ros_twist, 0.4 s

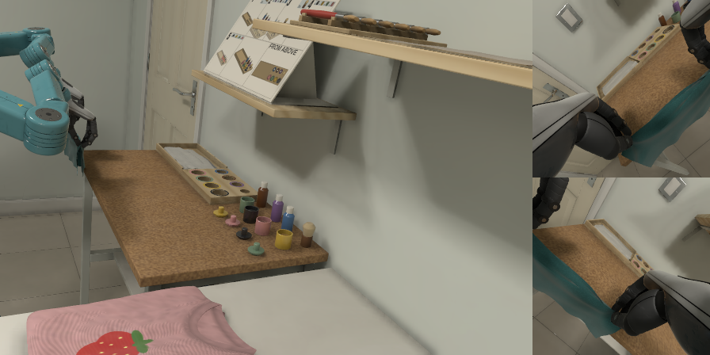R 439 -139 119, 0 0 -100, 100 0 0, 0, tips 15 43 122, 21 55 125, 4 56 124. L 439 54 138, 0 0 -100, -100 0 0, 0, tips 16 -41 123, 21 -54 125, 4 -52 124. Base. Camera 199 -1621 563, 49 81 -32, 87 -47 15

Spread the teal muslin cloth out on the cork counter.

right_twist: {linear: {x: -0.001, y: 0.084, z: -0.065}, angular: {x: 0.00, y: 0.00, z: 0.00}}
right_gripper: {position: 0.000}
right_thumb: {thumb_x: 0.000, thumb_y: 0.000, thumb_z: 0.000}
right_index: {index_x: 0.000, index_y: 0.000, index_z: 0.000}
right_middle: {middle_x: 0.000, middle_y: 0.000, middle_z: 0.000}
left_twist: {linear: {x: -0.001, y: 0.080, z: -0.054}, angular: {x: 0.00, y: 0.00, z: 0.00}}
left_gripper: {position: 0.000}
left_thumb: {thumb_x: 0.000, thumb_y: 0.000, thumb_z: 0.000}
left_index: {index_x: 0.000, index_y: 0.000, index_z: 0.000}
left_middle: {middle_x: 0.000, middle_y: 0.000, middle_z: 0.000}
cmd_vel: {linear: {x: 0.000, y: 0.000}, angular: {z: 0.000}}
